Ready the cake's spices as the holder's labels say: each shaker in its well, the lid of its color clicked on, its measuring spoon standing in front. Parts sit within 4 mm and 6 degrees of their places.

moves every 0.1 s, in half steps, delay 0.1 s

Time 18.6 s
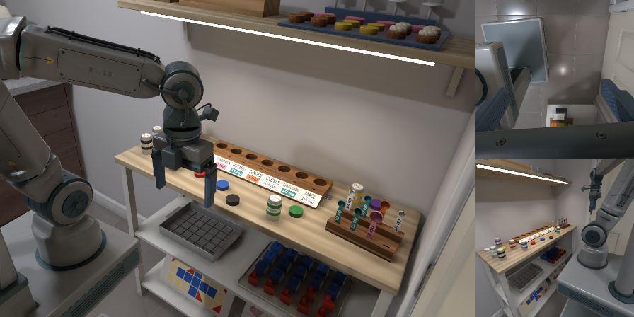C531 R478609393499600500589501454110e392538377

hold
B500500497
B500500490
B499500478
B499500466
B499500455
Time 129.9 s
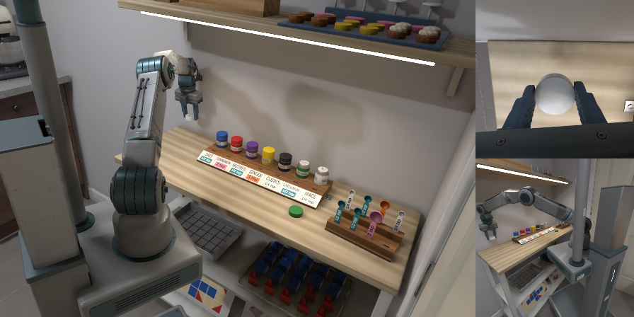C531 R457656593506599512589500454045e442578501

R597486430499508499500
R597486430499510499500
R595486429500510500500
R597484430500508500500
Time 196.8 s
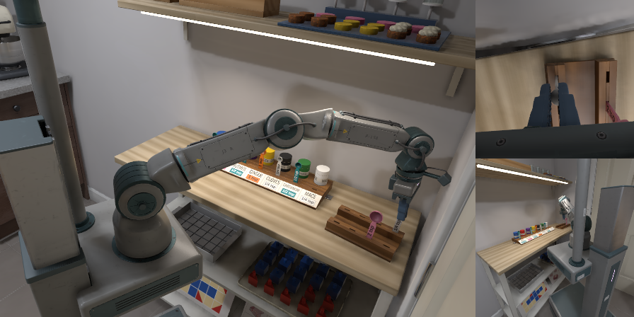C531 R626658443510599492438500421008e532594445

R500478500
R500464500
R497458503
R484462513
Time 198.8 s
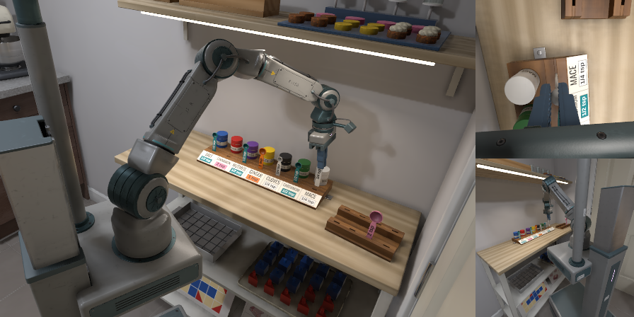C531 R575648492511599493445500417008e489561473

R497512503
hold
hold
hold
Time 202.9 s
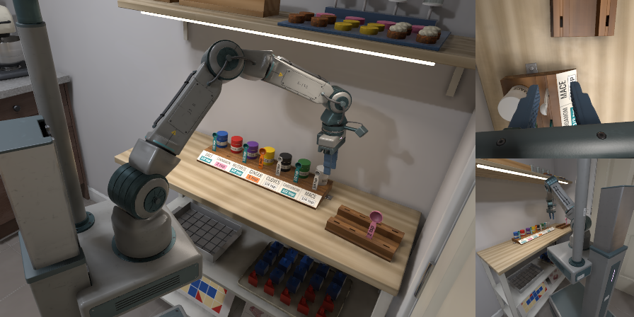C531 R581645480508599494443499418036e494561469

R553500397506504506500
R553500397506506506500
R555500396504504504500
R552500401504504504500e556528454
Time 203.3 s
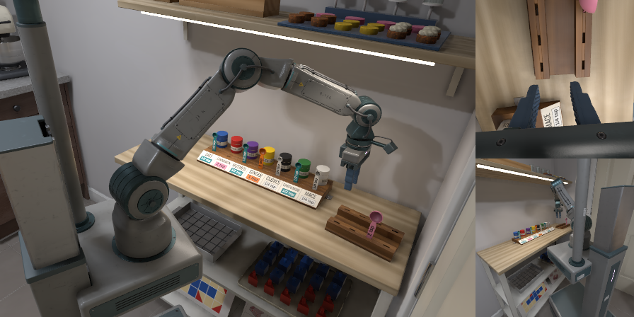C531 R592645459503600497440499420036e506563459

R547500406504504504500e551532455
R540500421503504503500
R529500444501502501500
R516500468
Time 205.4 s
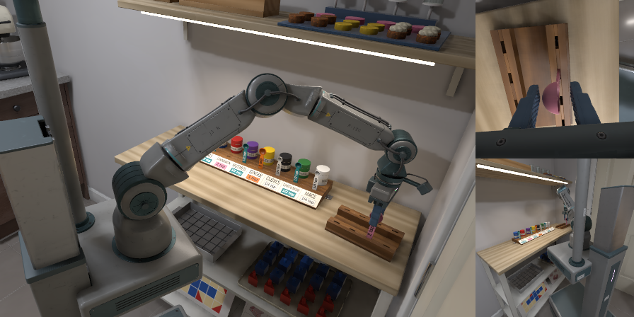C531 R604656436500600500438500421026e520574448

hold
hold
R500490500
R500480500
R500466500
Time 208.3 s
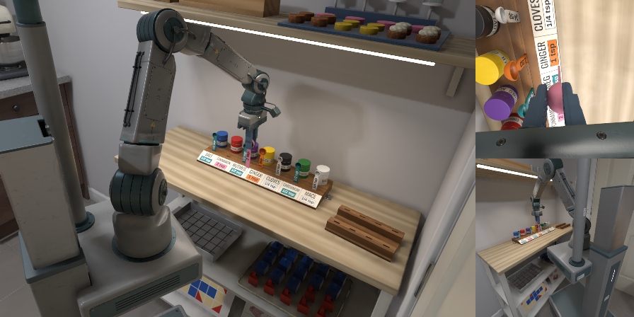C531 R515643514500600500443500418016e457543464

R434498598500498500500
R445502599
R455508592
R471516568
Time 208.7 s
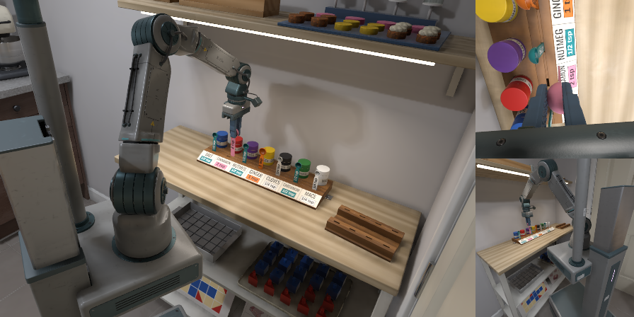C531 R502644534500600499444499417016e451547471

R486520539
R496518516
R499514504
hold
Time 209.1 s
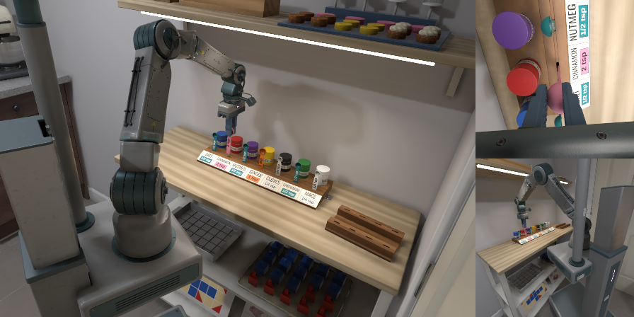C531 R499647541500600500444500417016e450552478

hold
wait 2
R501500499500498500500
R501504499
R504508499500496500500
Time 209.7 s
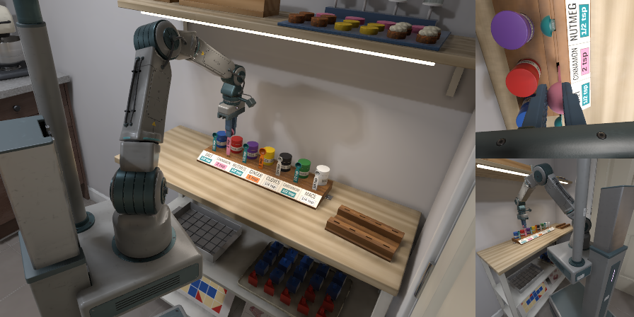C531 R499648541500600500444500417016e450552478

R504510499
R503510500
R500512500
R500512500
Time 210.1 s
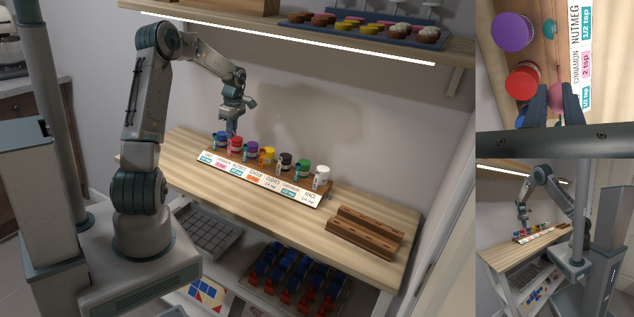C531 R500650541500600500446500416016e451553479

R500500500
hold
hold
hold
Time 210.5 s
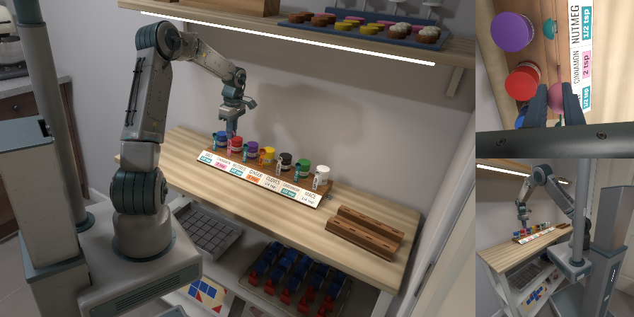C531 R500650541500600500446500416016e451553479

hold
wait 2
R500500503
hold
R499502501
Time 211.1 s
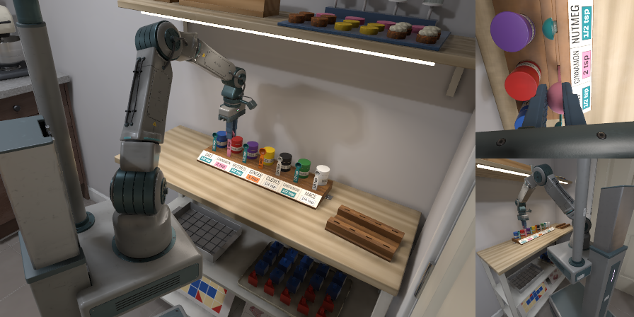C531 R500650541500600500446500416016e451553479

R499502499
R499502499
R500504500
R500508500
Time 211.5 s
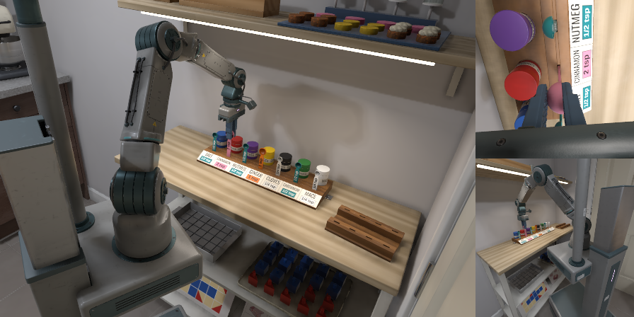C531 R499650541500600500446500416016e451553479

R501512499
R501512499
R501512499
R500512500
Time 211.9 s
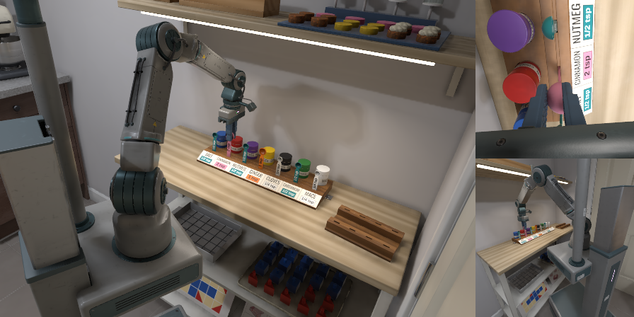C531 R499652541500600500446500416016e451554480

R500512500
R500512500
R500512500
R500510500
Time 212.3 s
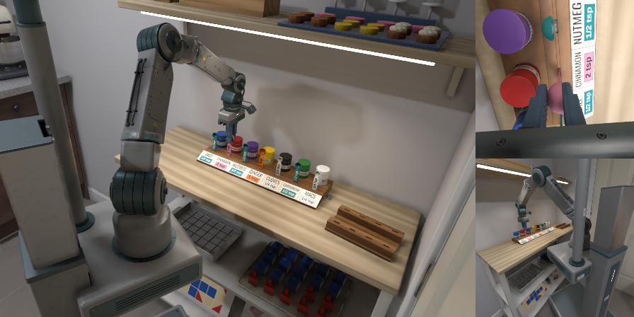C531 R499655541500600500446500416016e451554481

R500506500
hold
hold
R500502500500500500512
hold
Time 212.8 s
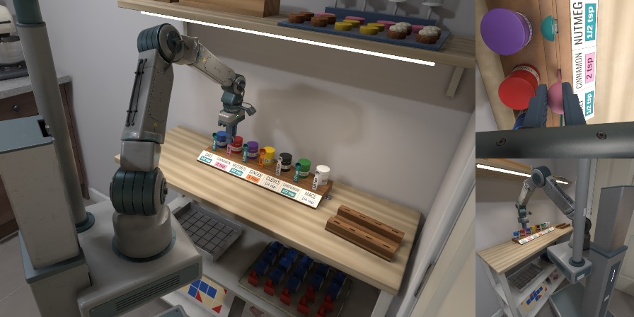C531 R499656541500600500446500416016e451555481

hold
hold
R500498500
R500486500
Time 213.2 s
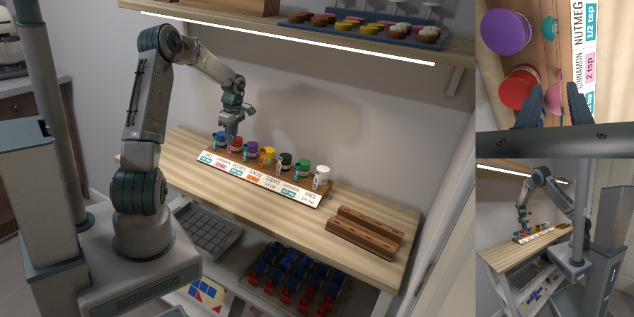C531 R499656541500600500446500416028e451555481

R500470500
R501454499
R497448494500498500500
R489450483500490500500
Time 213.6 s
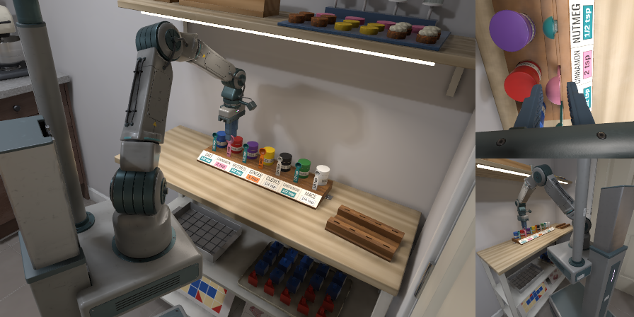C531 R500649541500600500446500416028e451553479

R476452467500480500532
R469454452500470500500
R464456443500466500500
R460458439500464500500
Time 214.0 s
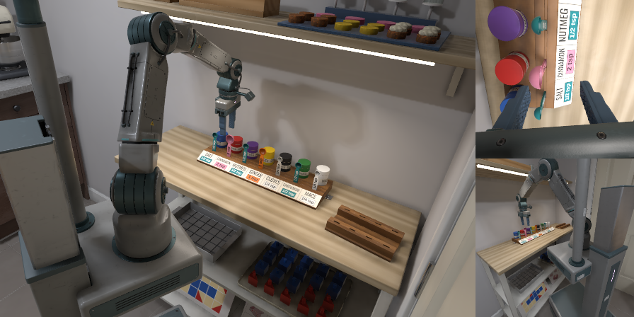C531 R495640534500600500460500409060e449546470

R458460440499464501500
R458460440499462501500
R460462439499464501500
R461464440500466500500
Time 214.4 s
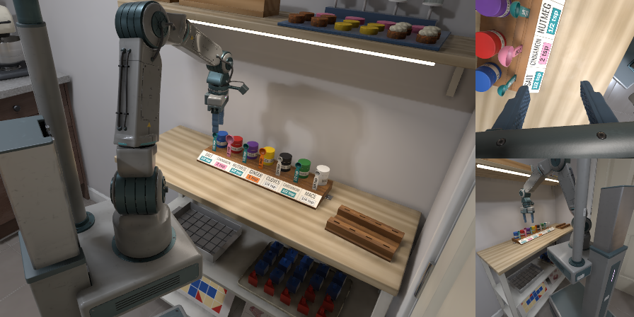C531 R486632522500600500484500401060e448538454

R465468447500470500500
R475476463499480499500
R483484477497490500500
hold
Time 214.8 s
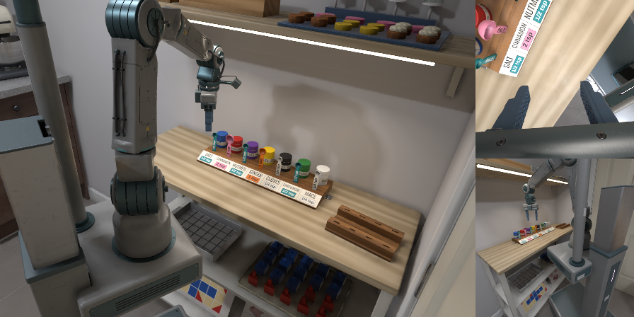C531 R480626512501600500502500400060e449533438

R497498497
hold
hold
hold
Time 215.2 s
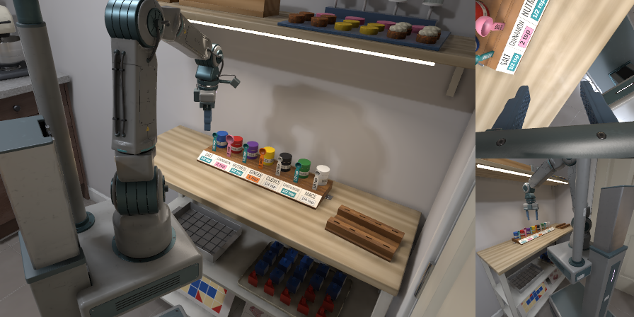C531 R480625512500600500503500400060e449533437

hold
hold
hold
hold
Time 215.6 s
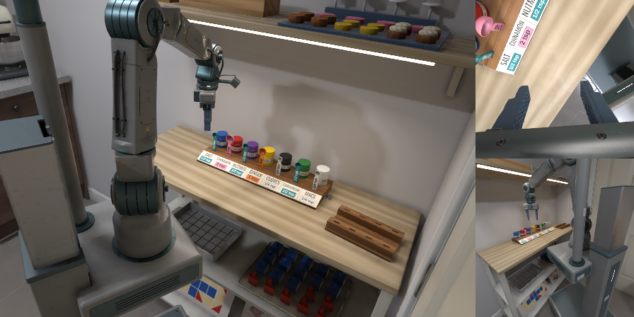C531 R480625512500600500503500400060e449533437

done
